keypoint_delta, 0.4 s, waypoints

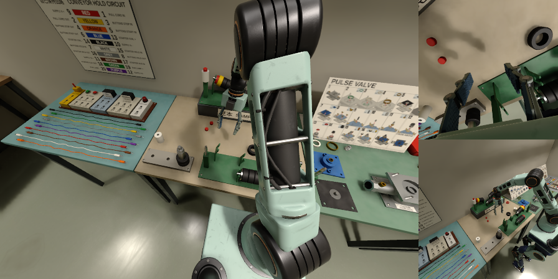R 93 539 472, -9 98 -17, 88 0 -48, 74. Base. Camera 657, 0 80 59, 100 0 0

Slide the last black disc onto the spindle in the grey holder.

R625521496499499517476499484 B500500500
